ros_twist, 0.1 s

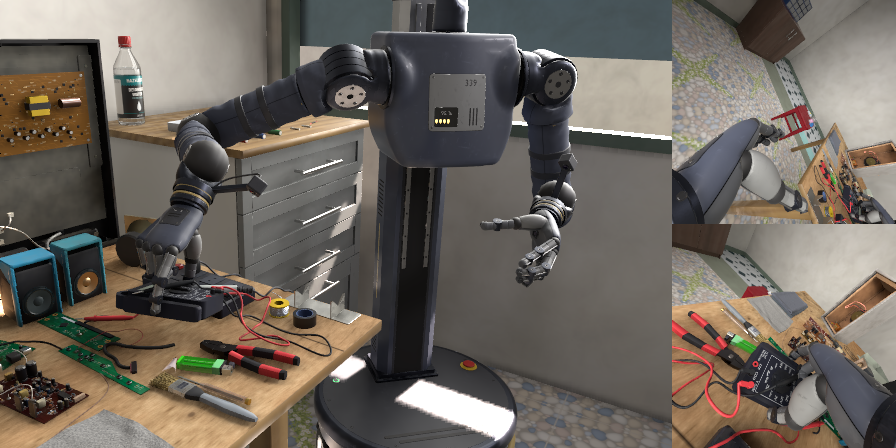R 422 -567 783, 13 -9 -99, 85 -50 16, 48, tips 13 10 125, 17 100 123, 6 45 63, -10 43 56, -22 42 51. L 411 -22 827, 16 -98 -8, -93 -17 33, 95, tips 15 8 124, 21 -102 126, 4 -102 126, -13 -103 122, -28 -102 103. Camera 1251 -515 1170, -92 22 -32, 22 98 2

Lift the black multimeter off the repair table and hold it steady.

right_twist: {linear: {x: 0.020, y: 0.072, z: 0.068}, angular: {x: -0.27, y: -0.60, z: 0.78}}
right_gripper: {position: 0.033}
right_thumb: {thumb_x: 0.000, thumb_y: 0.000, thumb_z: 0.000}
right_index: {index_x: 0.000, index_y: 0.000, index_z: 0.000}
right_middle: {middle_x: 0.000, middle_y: 0.000, middle_z: 0.000}
right_ring: {ring_x: 0.000, ring_y: 0.000, ring_z: 0.000}
right_little: {little_x: 0.000, little_y: 0.000, little_z: 0.000}
left_twist: {linear: {x: 0.002, y: -0.129, z: 0.023}, angular: {x: -0.40, y: 0.51, z: -0.17}}
left_gripper: {position: 0.096}
left_thumb: {thumb_x: 0.000, thumb_y: 0.000, thumb_z: 0.000}
left_index: {index_x: 0.000, index_y: 0.000, index_z: 0.000}
left_middle: {middle_x: 0.000, middle_y: 0.000, middle_z: 0.000}
left_ring: {ring_x: 0.000, ring_y: 0.000, ring_z: 0.000}
left_little: {little_x: 0.000, little_y: 0.000, little_z: 0.000}
